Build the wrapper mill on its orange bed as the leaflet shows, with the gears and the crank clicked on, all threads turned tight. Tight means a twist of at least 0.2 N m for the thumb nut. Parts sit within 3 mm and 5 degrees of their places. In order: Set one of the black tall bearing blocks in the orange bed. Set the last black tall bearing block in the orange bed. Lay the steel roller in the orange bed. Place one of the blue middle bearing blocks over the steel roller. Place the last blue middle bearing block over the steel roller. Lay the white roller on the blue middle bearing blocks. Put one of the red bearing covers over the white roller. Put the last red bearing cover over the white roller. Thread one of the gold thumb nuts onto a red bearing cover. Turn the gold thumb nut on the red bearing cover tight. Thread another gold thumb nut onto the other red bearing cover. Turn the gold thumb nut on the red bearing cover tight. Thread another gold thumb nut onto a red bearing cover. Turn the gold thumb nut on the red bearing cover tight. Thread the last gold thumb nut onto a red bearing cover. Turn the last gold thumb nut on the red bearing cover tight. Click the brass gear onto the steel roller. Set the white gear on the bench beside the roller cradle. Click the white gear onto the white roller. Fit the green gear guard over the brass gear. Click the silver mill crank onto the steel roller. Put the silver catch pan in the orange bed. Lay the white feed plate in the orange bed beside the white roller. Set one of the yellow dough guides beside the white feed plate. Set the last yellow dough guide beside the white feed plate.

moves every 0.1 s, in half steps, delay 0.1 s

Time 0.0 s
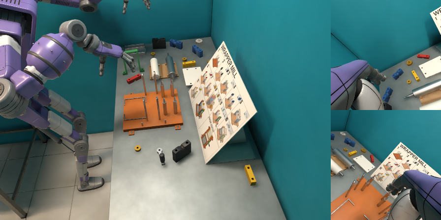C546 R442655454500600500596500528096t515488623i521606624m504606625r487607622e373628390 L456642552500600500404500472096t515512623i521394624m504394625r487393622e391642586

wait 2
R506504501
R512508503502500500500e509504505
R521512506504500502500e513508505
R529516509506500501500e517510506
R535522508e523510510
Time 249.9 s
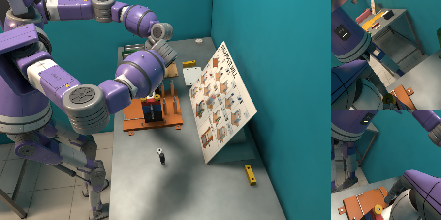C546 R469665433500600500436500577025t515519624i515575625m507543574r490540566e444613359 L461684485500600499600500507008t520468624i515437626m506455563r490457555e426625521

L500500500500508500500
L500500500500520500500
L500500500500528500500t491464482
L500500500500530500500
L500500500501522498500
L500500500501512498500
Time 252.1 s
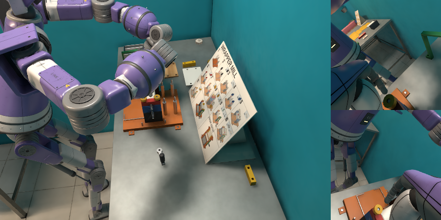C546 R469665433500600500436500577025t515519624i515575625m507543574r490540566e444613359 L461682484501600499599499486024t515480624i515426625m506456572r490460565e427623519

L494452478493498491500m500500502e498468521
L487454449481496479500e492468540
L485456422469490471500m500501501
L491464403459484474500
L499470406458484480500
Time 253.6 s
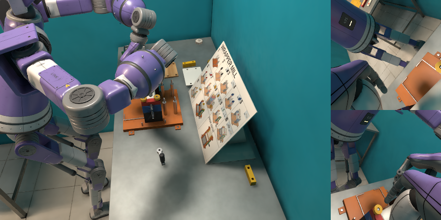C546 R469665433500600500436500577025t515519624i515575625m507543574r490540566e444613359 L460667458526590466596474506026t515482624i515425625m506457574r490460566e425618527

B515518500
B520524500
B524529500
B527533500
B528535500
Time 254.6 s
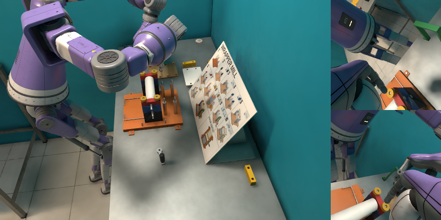C546 R479665472500600500436500576025t515519624i515575625m507543574r490540566e453613395 L470667497526590466596474506026t515482624i515425625m506457574r490460566e435618563

B523528500
B519523500
B515518500
B511513500
B505507500
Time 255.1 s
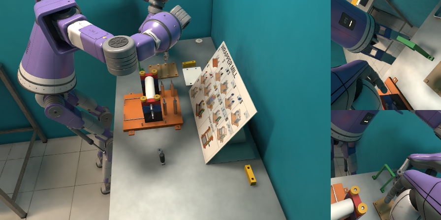C546 R484665489500600499436500576025t515519624i515575625m507543574r490540566e459613414 L475667513526590466596474506026t515482624i515425625m506457574r490460566e440618582

hold
hold
hold
hold
hold
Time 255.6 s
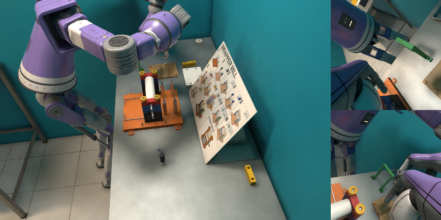C546 R484665489500600500436500576025t515519624i515575625m507543574r490540566e458613415 L475667513526590466596474506026t515482624i515425625m506457574r490460566e440618583

hold
hold
Ri500501500
Rt500496501i501506501m499500506
Rt500486502i503516502m498507526
Rt500477500i505523500m498532545
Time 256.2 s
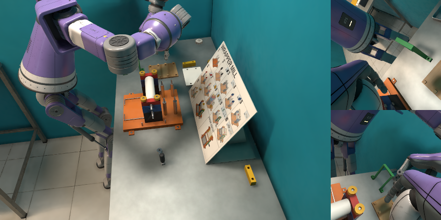C546 R484665489500600500436500576035t515513625i516583627m506543584r490540566e459613415 L475667514526590466596474506026t515482624i515425625m506457574r490460566e440618583

Rt500475498i506520499m498557542
Ri506514497m501552523
Rm503530504
Rm502512499
hold
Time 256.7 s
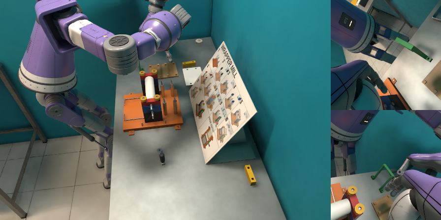C546 R484665489500600500436500576096t515489623i524605624m506602625r490540566e459613415 L475667514526590466596474506026t515482624i515425625m506457574r490460566e440618583

hold
hold
Re500514500
Re500522500
Re498528499
Re499526502
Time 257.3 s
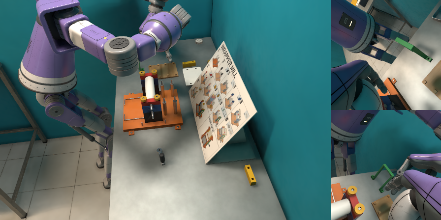C546 R484665489500600500436500576096t515488623i524605624m506606625r490540566e458617415 L475667514526590466596474506026t515482624i515425625m506457574r490460566e440618583

Re499526502
Re499524502
Re499526502
Re500528504
Re500532504
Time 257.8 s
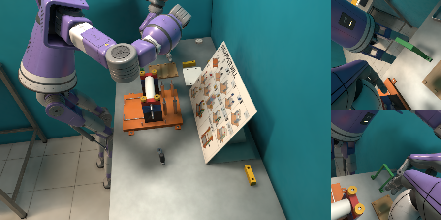C546 R484665489500600500436500577096t515488623i524605624m506606625r490540566e458624416 L475667514526590466596474506026t515482624i515425625m506457574r490460566e440618583

Re499532506
Re499536508
Re500540511
Re500546515
Re501550518
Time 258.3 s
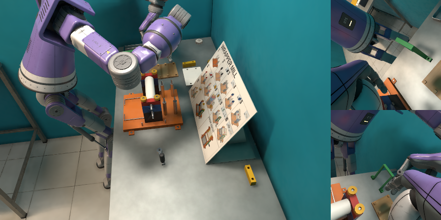C546 R484665489500600500436500577096t515488623i524605624m506606625r490540566e458631417 L475667514526590466596474506026t515482624i515425625m506457574r490460566e440618583

Re499550522
hold
hold
Re501506503
hold
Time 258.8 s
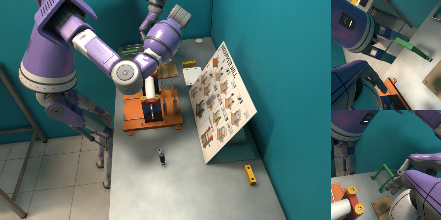C546 R484665489500600500436500577096t515488623i524605624m506606625r490540566e458640421 L475667514526590466596474506026t515482624i515425625m506457574r490460566e440618583

hold
R521494518501510498500t500505501i500497501m500498500 L489496519511498509500
R542492540501522494500t500511501i500489501m500493500 L476494540523496518500
R564494560501532492500t500515501i500484501m500487500 L467492558534492528500
R576500572502540490500m500487500 L460492568540490533500e502478496
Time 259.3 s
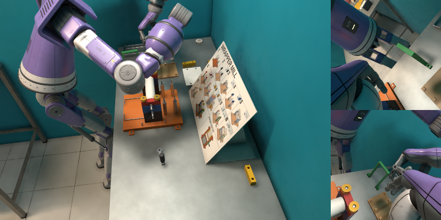C546 R489664494502600500444502582087t515496624i524597625m506601625r490540566e462643427 L471666519519595476598482505026t515482624i515425625m506457574r490460566e440616583

R584510579502544490500t500505500i500495500m500495500 L463492560537492531500e499482497
R584520579501544487500t500502500m500495500 L471494546527494523500e501488498
R581532576501542487500 L485498524514498513500
R581542576503542488500
R581550576503542488500 L500500500501500503500
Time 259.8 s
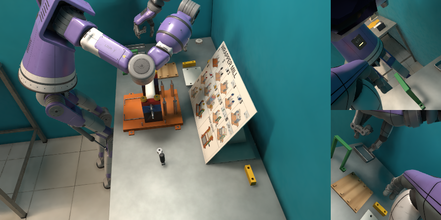C546 R509668512510599498475504597070t515505624i524589625m506590625r490540566e469646440 L464665532501600499600499509026t515482624i515425625m506457574r490460566e440614583

R578554572501542487500 L500500500
R576562572501540487500
R573566568503538488500
R570572565503536488500
R568578564500536489500
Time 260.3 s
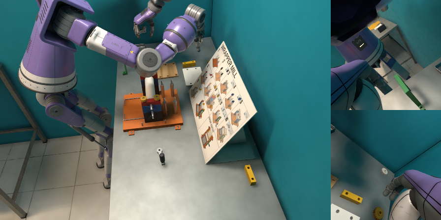C546 R531684532518598494514503599069t515505624i524589625m506589625r490540566e472653461 L463665532500600500600500509026t515482624i515425625m506457574r490460566e440614583

R565582561500534489500
R559582556502530490500
R546568544501524492500
R532552531501518494500
R519528517501510494500
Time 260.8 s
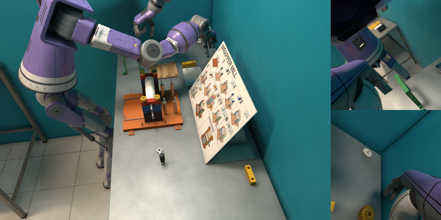C546 R545701545522597490538501592069t515505624i524589625m506589625r490540566e472655478 L463665532500600500600500509026t515482624i515425625m506457574r490460566e440614583

hold
hold
R499502497500500500500
R500502500
hold
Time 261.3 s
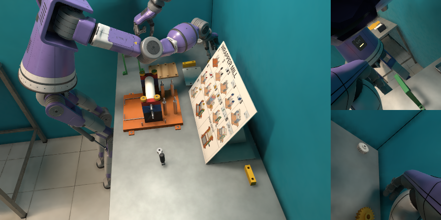C546 R547705547524597489542500591069t515505624i524589625m506589625r490540566e472655482 L463665532500600500600500509026t515482624i515425625m506457574r490460566e440614583

R500508500t500504500i500495500m500495500
R501524498
R501540498t500504500i500495500m500495500
R501546498t500504500i500495500m500495500
R501544498t500504500i500495500m500495500
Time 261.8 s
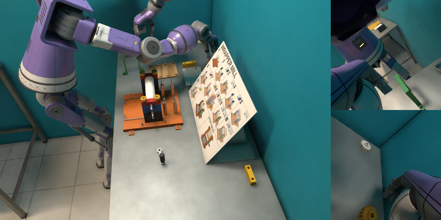C546 R547710547523597489542500591060t515508624i524584625m506584625r490540566e471655483 L463665532500600500600500509026t515482624i515425625m506457574r490460566e440614583

R500538500t500504500i500495500m500495500
R500530500500502500500t500504500i500495500m500495500
R500518500t500504500i500495500m500495500
R500510500t500504500i500495500m500495500
Rt500504500i500495500m500495500
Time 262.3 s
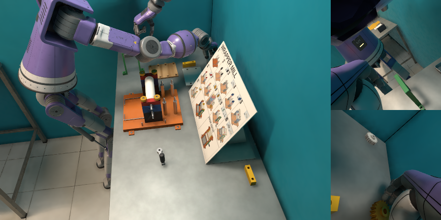C546 R547718547523597489543500590047t515514624i524576625m506576625r490540566e470656487 L463665532500600500600500509026t515482624i515425625m506457574r490460566e440614583

R500502500t500504500i500495500m500495500
Rt500505500i500495500m500495500
Rt500505500i500495500m500495500
Rt500505500i500495500m500495500
Rt501508499i500496499m500497499
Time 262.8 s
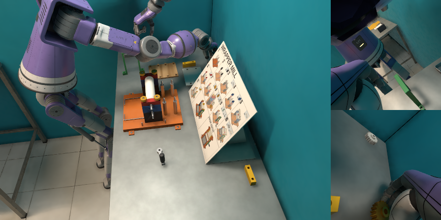C546 R547719547523597489543500590033t515520625i524570626m506568626r490540566e470656487 L463665532500600500600500509026t515482624i515425625m506457574r490460566e440614583

Rt502525494i499488497m500490496r500500498
Rt504540485i498481494m500483492r500500497
Rt505543481i497478492m499480490r500500497
Rt505544481i497476492m499478490r500500497
Rr500500497
Ri497475492r500500497
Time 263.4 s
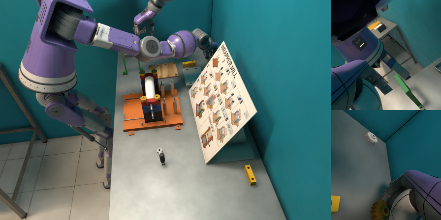C546 R547719547523597489543500590030t515523624i524569625m506567625r490540562e470656487 L463665532500600500600500509026t515482624i515425625m506457574r490460566e440614583

Rr500500497
hold
R499494497t507544480r500501498
R497474497
R490454483503504503500
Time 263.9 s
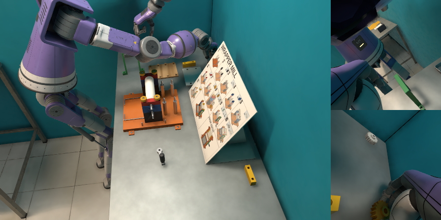C546 R547718546523597489543500590030t514523624i526568626m506567625r490541558e470657487 L463665532500600500600500509026t515482624i515425625m506457574r490460566e440614583

R477442462506510507500t507541482i495478492m499479491r500501498
R462444436506518511500t506534488i495481494m499483494
R450446418508522517500t507538485i496479493m499481492r500501499
R444450408509524519500t506542482i497476492m499479491r500501499e479510387
R441450403511526520500t505544480i497475491m499479490
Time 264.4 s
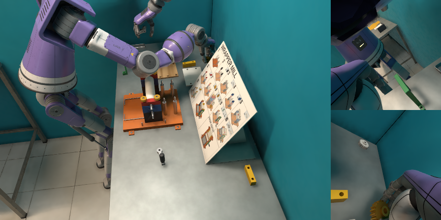C546 R538704532513599492554500584030t516523625i524569626m506567625r490542556e468661467 L463665532500600500600500509026t515482624i515425625m506457574r490460566e440614583

R441450403511528520500
R440450400511528520500
R440450400512528523500
R440452400514528523500
R442454401516528524500
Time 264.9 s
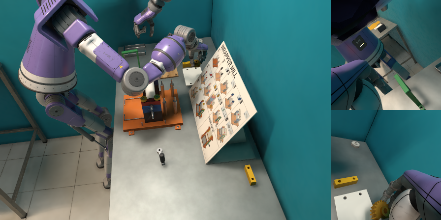C546 R522692508495600501573502568030t516523625i524569626m504566625r490543555e459660439 L463665532500600500600500509026t515482624i515425625m506457574r490460566e440614583

R442454397517530527500
R444456398519532528500
R447460401519532528500
R447462405519532526500t503544480m501480491e426450423
R449462411521530527500e420486448
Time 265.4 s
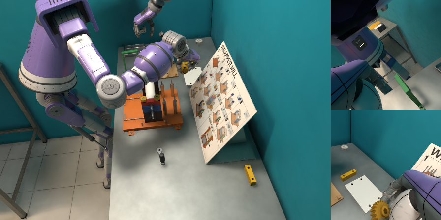C546 R507681483477595521588511547029t516523625i524569626m504566625r490543555e444648413 L463665532500600500600500509026t515482624i515425625m506457574r490460566e440614583

R448464408522532529500e417520471
R449464402524534530500
R445466396526536531500
R441462390529538534500
R440464392529536534500
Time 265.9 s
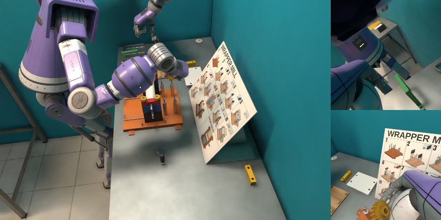C546 R491670456465577553594529521030t515523624i524569626m505567625r490543555e419654406 L463665532500600500600500509026t515482624i515425625m506457574r490460566e440614583

R441470394527536533500
R442480397527536533500
R448500408527532533500e448504499
R458524421528528532500e449490493
R467552436526526531500e458494497
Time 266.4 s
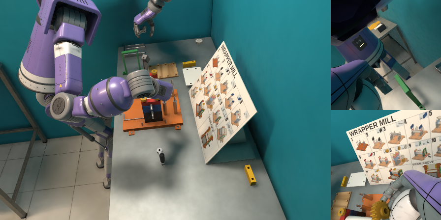C546 R478666435466554577587550504030t514523624i524569626m505567625r490543555e406657407 L463665532500600500600500509026t515482624i515425625m506457574r490460566e440614583

R475576448526522531500e473508508
R482600462527518529500e490520513
R487614468523516527500
R492610479518514523500
R497594488514510517500
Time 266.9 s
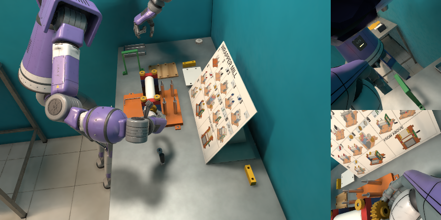C546 R473688424470525592571570504030t514523624i524569626m505567625r490543555e401660408 L463665532500600500600500509026t515482624i515425625m506457574r490460566e440614583

R503576499509506510500
R507556505
R504532506
hold
R502498501500500500500
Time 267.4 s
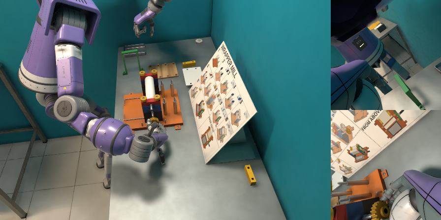C546 R473703424472518594567574505030t514523624i524569626m505567625r490543555e405664412 L463665532500600500600500509026t515482624i515425625m506457574r490460566e440614583

hold
hold
R500500500
R497502501500504500500
R494502504502506501500
R495502507
